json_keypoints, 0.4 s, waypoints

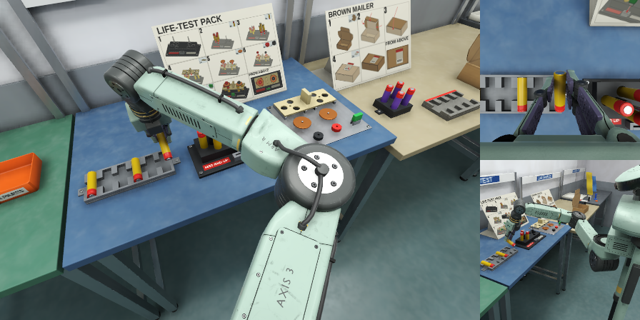R 852 -86 84, 41 -1 -91, -1 -100 0, 21. Base. Camera 302 -112 517, 63 -23 -74, -40 -92 -5
{"arm": {"points": [803.5, -84.5, 193.8, 852.4, -65.0, 84.0, 851.8, -106.2, 84.2]}, "base": [0.0, 0.0, 0.000]}

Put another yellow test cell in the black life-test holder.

{"arm": {"points": [762.9, -99.4, 192.8, 853.8, -81.8, 114.2, 853.3, -119.3, 114.1]}, "base": [0.0, -0.2, 0.000]}
